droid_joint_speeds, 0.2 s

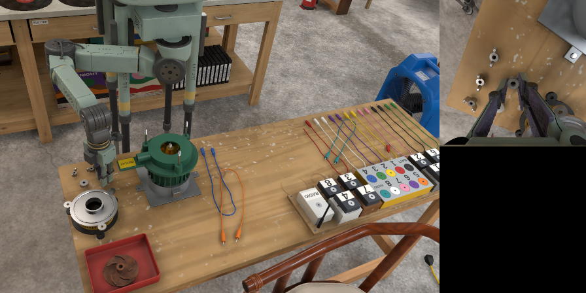R joints 111 92 -85 123 -85 93 -108, 489 -308 21, 0 1 -100, 87 49 0, 20. Torso joints 613. Base. Camera 1357 -430 998, -62 38 -69, 41 90 13

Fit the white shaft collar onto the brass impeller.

[0.00, 0.00, 0.00, 0.00, 0.00, 0.00, 0.00, 0.87, 0.000, 0.000, 0.000, 0.00]
